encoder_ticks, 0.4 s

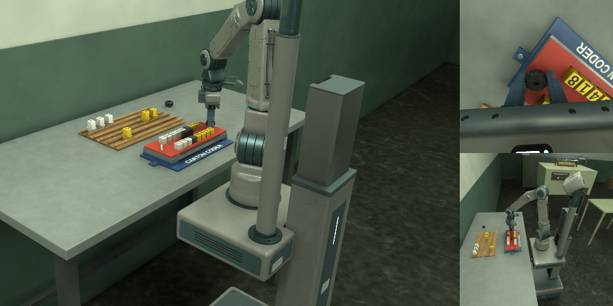R joints 71 5 44 131 -5 46 -66, 356 -163 56, 0 0 -100, -67 74 0, 29. Torso joints 431. Base. Camera -621 1141 723, 51 -75 -43, -81 -59 7
2855,2102,2546,3538,1994,2567,1298,29,431,0,0,2048

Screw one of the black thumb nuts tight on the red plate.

2795,2096,2481,3540,2005,2567,1843,23,431,0,0,2048
